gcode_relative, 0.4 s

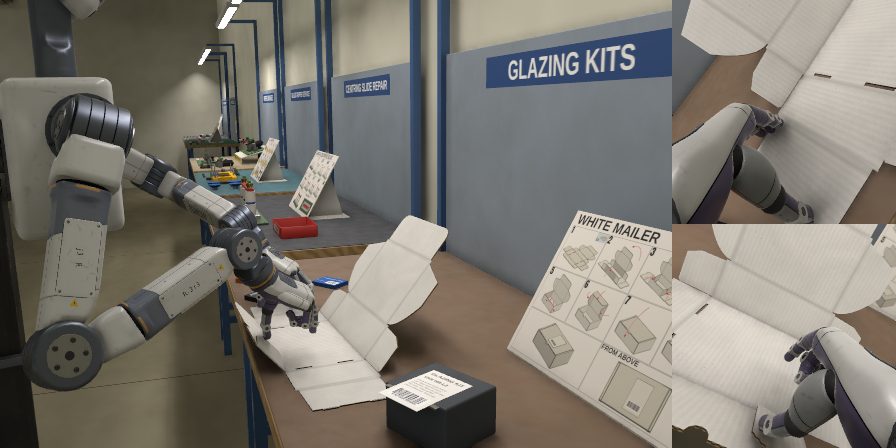R 386 -226 58, 5 26 -97, 98 -21 0, 50, tips 15 2 124, 15 90 125, 6 43 75, -10 40 66, -21 39 60. L 503 58 15, 3 -2 -100, -76 65 -3, 96, tips 15 12 122, 21 -106 124, 4 -106 125, -13 -107 122, -28 -104 102. Base. Camera -102 -1285 480, 48 86 -18, 87 -49 -3

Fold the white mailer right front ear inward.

T1 G91 G1 X5.2 Y-4.2 Z3.4 A0.0 B0.0 C0.0 S50.2
T2 G91 G1 X0.0 Y0.0 Z0.0 A0.0 B0.0 C0.0 S87.3
T2 M100 (middle) -0.1 -1.2 0.8
